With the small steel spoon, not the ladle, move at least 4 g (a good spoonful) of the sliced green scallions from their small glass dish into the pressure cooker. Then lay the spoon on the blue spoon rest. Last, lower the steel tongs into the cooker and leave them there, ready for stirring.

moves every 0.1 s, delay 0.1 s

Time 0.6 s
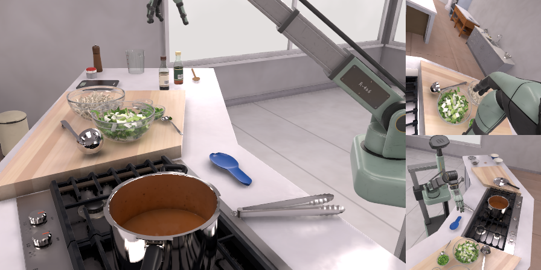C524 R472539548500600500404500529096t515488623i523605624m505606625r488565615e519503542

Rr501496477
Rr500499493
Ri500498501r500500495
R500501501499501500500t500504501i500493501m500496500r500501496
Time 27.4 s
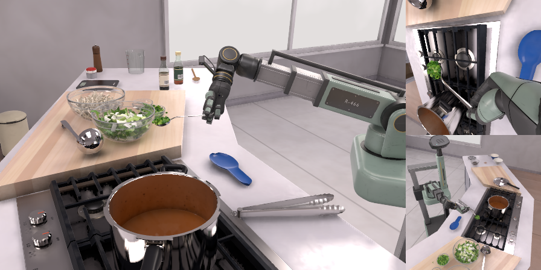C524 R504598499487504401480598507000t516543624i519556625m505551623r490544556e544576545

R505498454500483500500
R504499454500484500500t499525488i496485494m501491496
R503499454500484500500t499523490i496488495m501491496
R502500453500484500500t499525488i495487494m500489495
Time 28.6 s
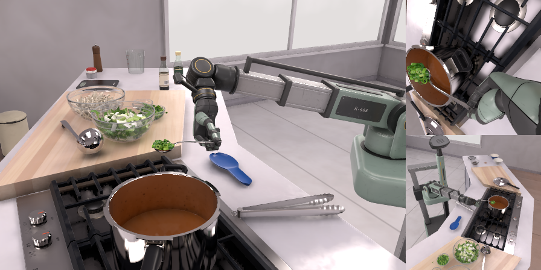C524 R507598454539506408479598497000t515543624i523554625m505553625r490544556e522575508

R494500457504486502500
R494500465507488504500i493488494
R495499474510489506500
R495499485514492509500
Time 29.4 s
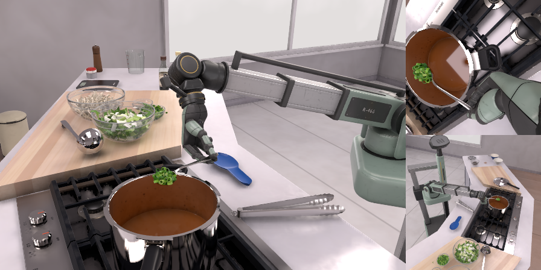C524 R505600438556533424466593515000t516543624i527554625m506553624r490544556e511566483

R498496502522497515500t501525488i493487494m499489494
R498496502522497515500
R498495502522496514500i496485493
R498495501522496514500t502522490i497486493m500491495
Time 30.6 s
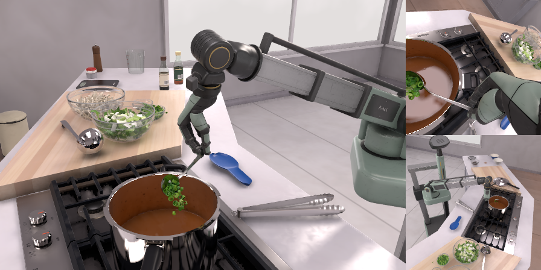C524 R501597440536592481429540558000t514543624i523554625m506554624r490544556e524548451

R496487497524493510500t502517493i498488495m500493497
R497487495524493510500t503520491i497487494m499492496
R497487494523493510500t503523490i496486494m499490496
R498488493522493509500t503526488i496485493m499489494
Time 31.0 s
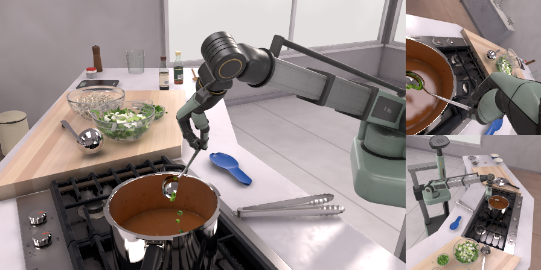C524 R499593440526596508421516560000t514542624i523553625m507554625r490544556e528547438

R498490493520494508500i497484492
R499492494518495507500m498489494
R499493494516496506500t504525488
R500494495513496506500
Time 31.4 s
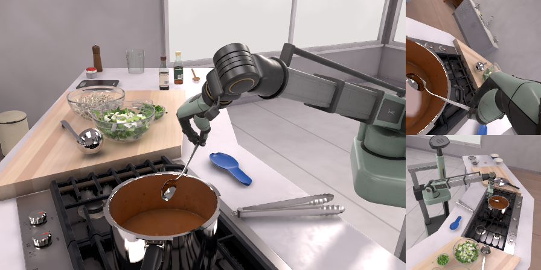C524 R498590438516594531417496556000t514542624i519553625m507553624r490544556e533550427

R500495496510497505500
R500496497507497503500
R500498499505498502500
hold
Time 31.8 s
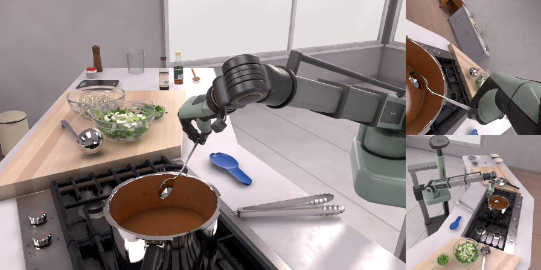C524 R498589437511590542416486552000t514542624i519553625m506553624r490544556e536553421

R500499501
Rt503523490i501485494m499492496
Rt502518493i502487495m500494498
hold
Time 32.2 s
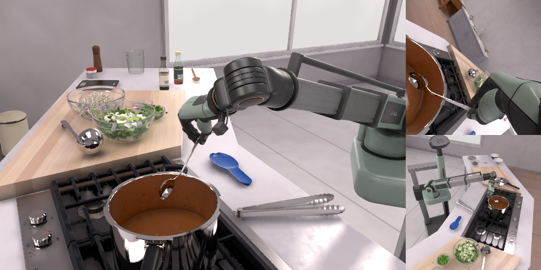C524 R498589437510590543415485551000t514542624i520554625m506553624r490544556e536553420

Ri500488495
Ri499491496m499492495
hold
hold
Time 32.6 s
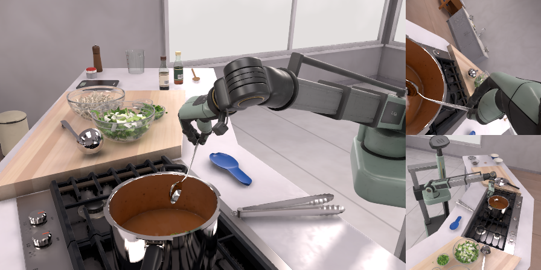C524 R498589437510590543415485551000t514542624i524552625m507554625r490544556e536553420

Ri497493497m499492496
R499499502
R499498503
Ri498491496
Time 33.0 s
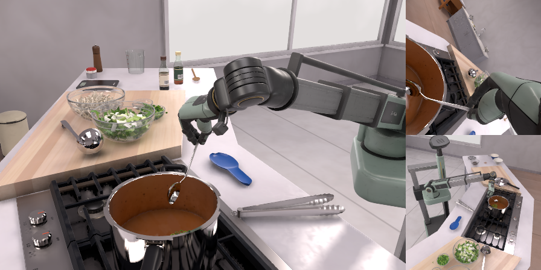C524 R498589437510590543415485551000t514542624i523553625m506554625r490544556e536553420

hold
hold
R501499504499501501500
R504500507497502501500
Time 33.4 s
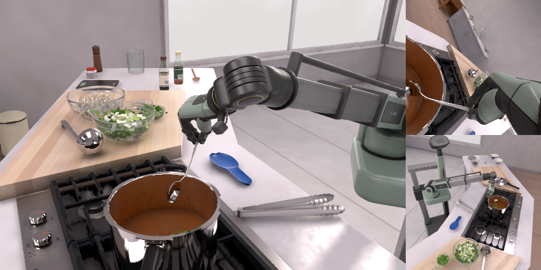C524 R498588437510590543415485551000t514542624i523553625m506554625r490544556e536553420

R508500514495503502500
R512500520492505504500t503518492
R516501528489507506500
R521502535487509507500
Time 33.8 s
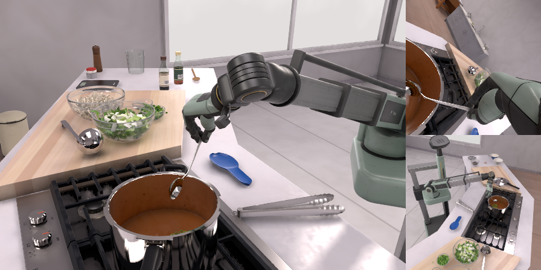C524 R501589441509592538418485555000t514542624i523553625m506554625r490544556e538553424

R526506542483512508500
R531510547481514509500
R535516553478518510500
R539522556475520510500
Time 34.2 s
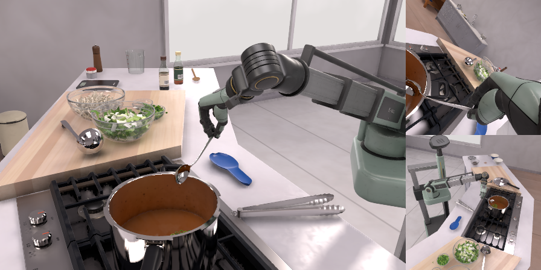C524 R507591451505597523425489565000t514542624i523553625m506554625r490544556e546553440

R542529557473523510500
R543535555472526510500t504518493
R542538552473528508500
R539540547474529507500t504521491i498489495m499490495
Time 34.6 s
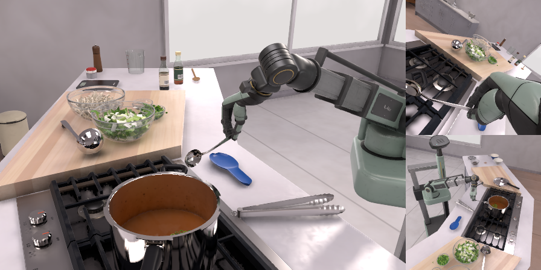C524 R521601469494599491446504584000t515542624i523553625m506554625r490544556e560558463

R536541542475530504500t504524490i497488495m499489495
R533542537476531503500t505526488i497487494m499488494
R528542534478532501500
R525540531478532500500i497486494
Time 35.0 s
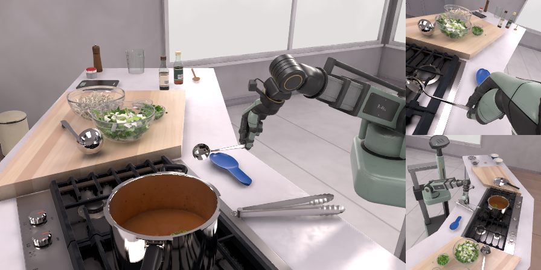C524 R531612480483594470471524593000t515542624i524553625m505553624r490544556e571568481

R520537530479532499500m500489495
R517534528480531499500
R512530526481530499500
R508526524482530498500
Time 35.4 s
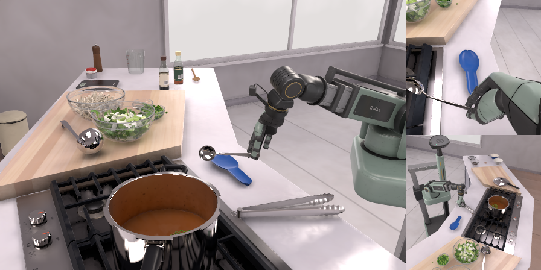C524 R538625488470585457503546589000t516542624i526553625m505553625r490544556e577577494

R503523523484529498500
R499520522485529497500
R496518522486528497500
R494516522486527497500
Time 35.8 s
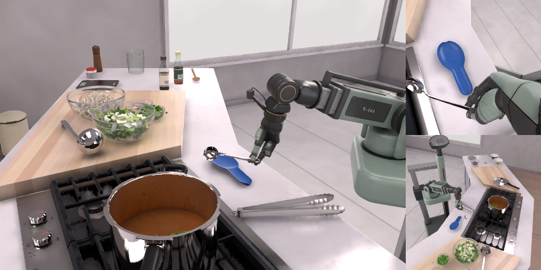C524 R539633496456577453534562571000t516542624i526553625m505553625r490544556e578583504

R492513521488525497500
R492511520489522497500
R492508518491518497500
R493507515493515498500
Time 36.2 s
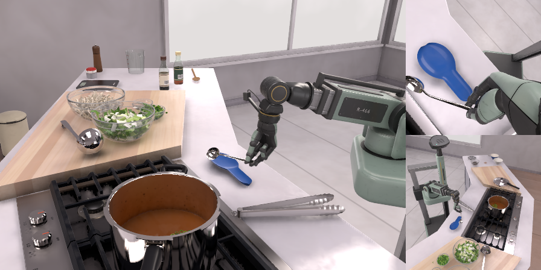C524 R536637502446572456552569550000t516542624i526553625m505553625r490544556e576587512

R494505511495510498500
R496503508497507499500
R497501505t503526488i494486493m500489494
hold
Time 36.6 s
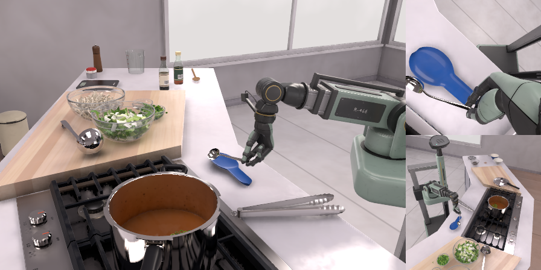C524 R534639506443571458558571540000t516542624i526553625m505553625r490544556e574588516

Rt503523490i495486494m500491495
Rt502517493i498487495m500494497
hold
Ri497487494
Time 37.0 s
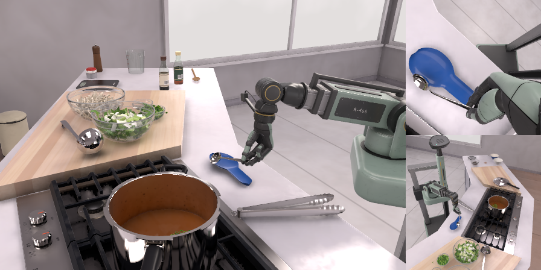C524 R534639506442571459559571539000t516542624i525554626m506552625r490544556e573588517

hold
R500500501501501500500
R501502502502502501500
R502505503505504501500
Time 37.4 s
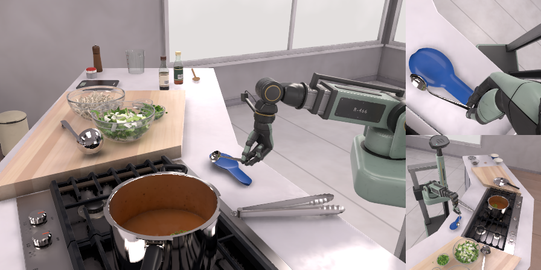C524 R534639506442571460559570539000t516542624i524554625m507553625r490544556e573588516

R503508504508505502500
R504512505511507502500
R505514506513508502500
R504516506512507502500
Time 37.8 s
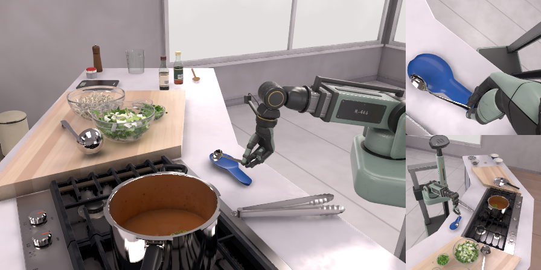C524 R535642508439573469560568542000t516542624i524554625m507553625r490544556e575590514

R503515506510506502500
R502514504
R501512503
hold
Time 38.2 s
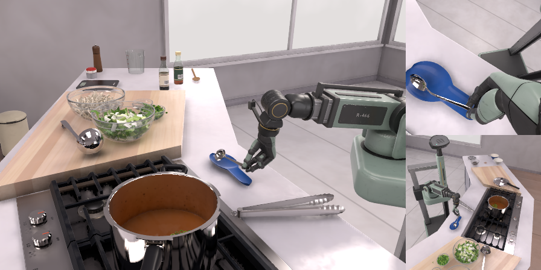C524 R536647510436574481562565544000t516542624i524554625m507553625r490544556e577595510

hold
hold
hold
Rt500514495i497491497m499496498
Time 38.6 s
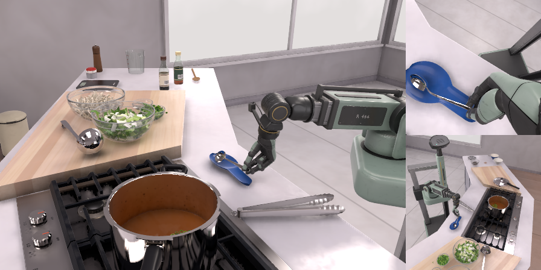C524 R536649510436574481562565545000t516542624i524554625m507553625r490544556e577596510

Rt500505498i499497499m500498499
Rt500499500i501500500m500501500
Ri501500500
Ri500501500m500501500
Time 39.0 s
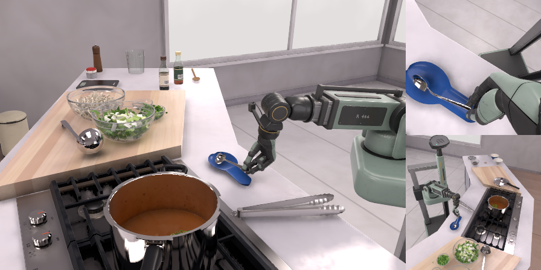C524 R536649510436574481562565545000t516541625i524555626m507553625r490544556e577596510

Rt500499500m500501500
Rt500497500i500503499m500503500
Rt500492500i500508500m500507500r500499503
Rt499490499i500512499m500509500r500499505
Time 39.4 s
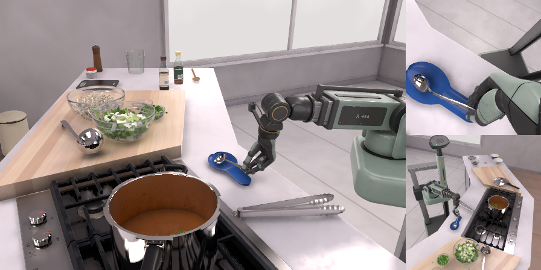C524 R536649510436574481562565545003t516538625i525557625m507555625r490544556e577596510

Rt499493500i499508500r500499505
Ri499502500r500499505
Ri499498500r500499505
Ri500497500r500498504
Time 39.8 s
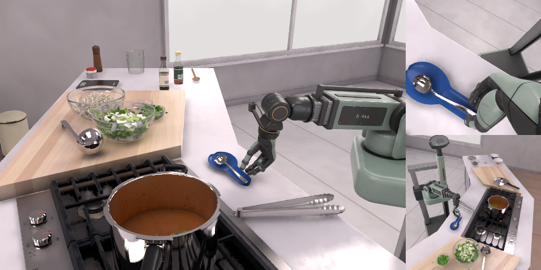C524 R536649510436574481562565545020t515530625i524566625m507563625r490542562e577596510

Rr500498503
Rr500499502
hold
hold
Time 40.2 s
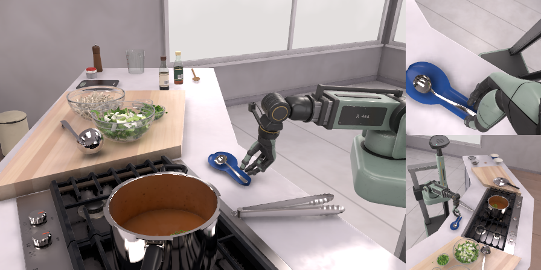C524 R536649510436574481562565545019t515530625i524564625m507564625r490540566e577596510

hold
hold
R501495501
R504488502
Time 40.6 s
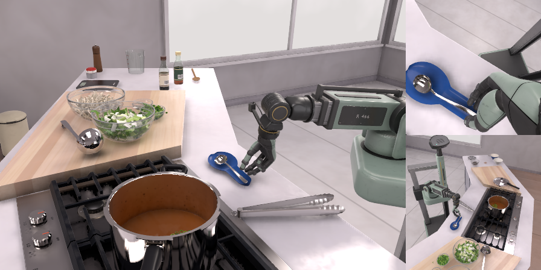C524 R536649510436574481562565545019t515530625i524564625m507564625r490540566e577596510

R507478503
R511470504
R512465502501498500500
R512463498502495499500
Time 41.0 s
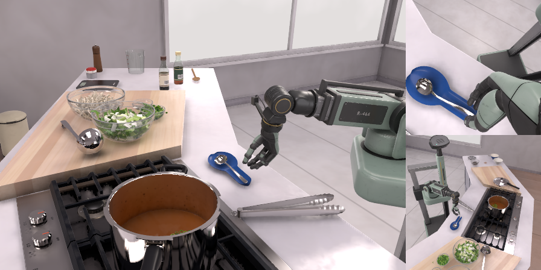C524 R539642511436574481562565545019t515530625i524564625m507564625r490540566e579592510

R510467488504488499500
R508472478507480498500
R506478465510471496500
R504483455514464494500
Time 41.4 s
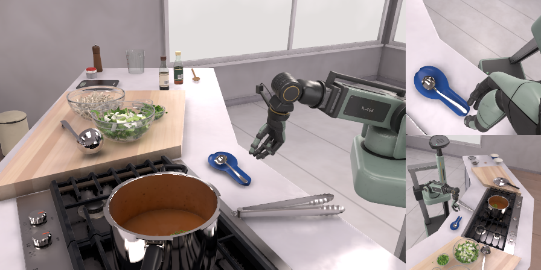C524 R542632506440576476556561556019t515530625i524564625m507564625r490540566e582584508

R503491446517458490500
R502499440519454487500
R502507440520455484500
R502514442519458482500
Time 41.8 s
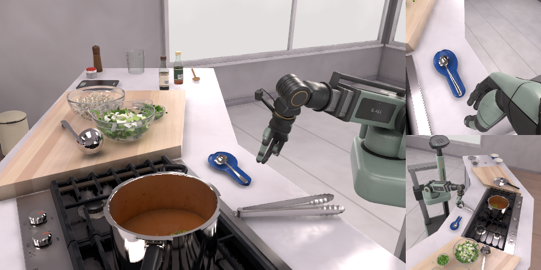C524 R544630489462587469529543586019t515530625i524564625m507564625r490540566e581581493

R502517448518463483500
R502517454516468484500
R501514463513474487500
R501511470511480489500
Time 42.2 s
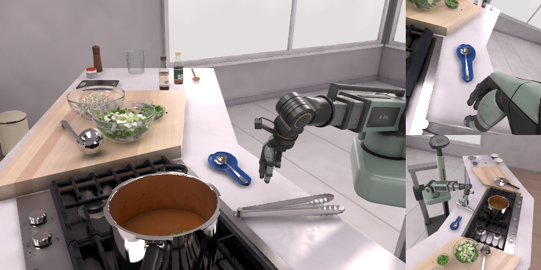C524 R546635473490597478497522598019t515530625i524564625m507564625r490540566e576585473

R501508479507486492500
R500505486505491494500
R500503493
R500501497501497498500
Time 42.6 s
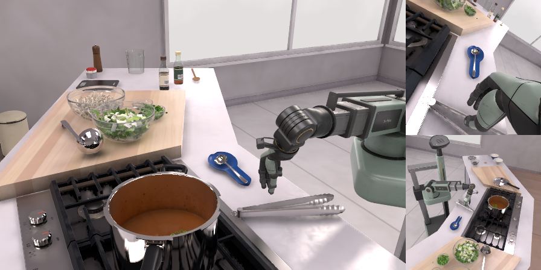C524 R546638466501599486484514598019t515530625i524564625m507564625r490540566e573588463

hold
hold
hold
hold
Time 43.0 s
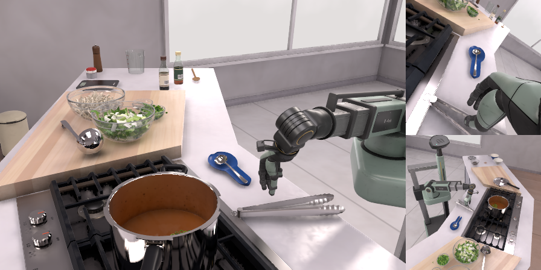C524 R547638465503599486482514597019t515530625i524564625m507564625r490540566e573588462

Rt500496501i500506502m500503501r500500501
Rt499483502i500520503m500513503r500498513
Rt500470501i499530501m499523503r498512541
Rt500465498i498535497m498535500r497543553
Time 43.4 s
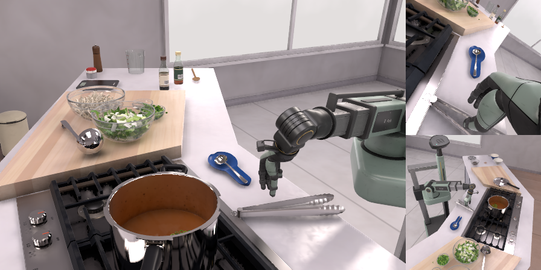C524 R547638465503599486482514597038t515521626i524576628m507571627r490538574e573588462

Rt501473496i497524496r497561542
Rm498519498r499551517
Rt500493498m499509498r501530501
Rr501514498
